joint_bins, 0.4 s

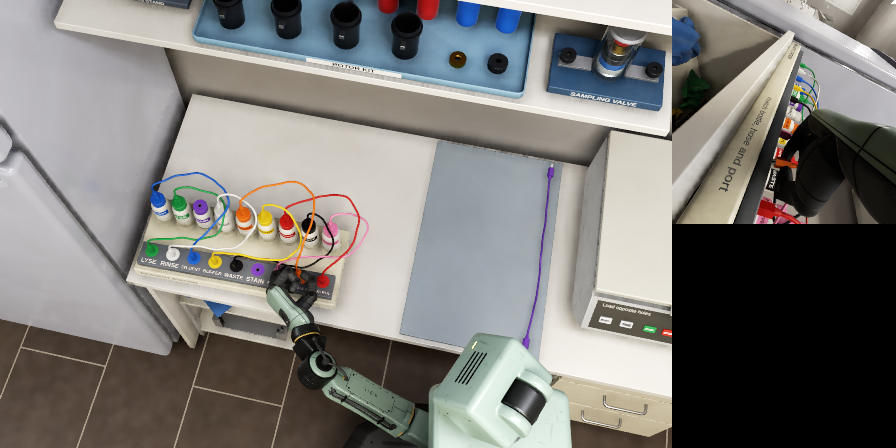R joints -67 -6 116 -67 -50 -16, 459 362 836, 95 -26 -20, 29 95 14, 0, tips 18 41 129, 25 65 130, 8 54 76, -13 51 67. Torso joints 499. Base. Camera -177 210 2530, 41 4 -91, 6 -100 -2

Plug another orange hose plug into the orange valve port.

128 127 128 127 129 130 0 128 128 128 128 128 128 128 128 128 128 128 128 128 128 128 128
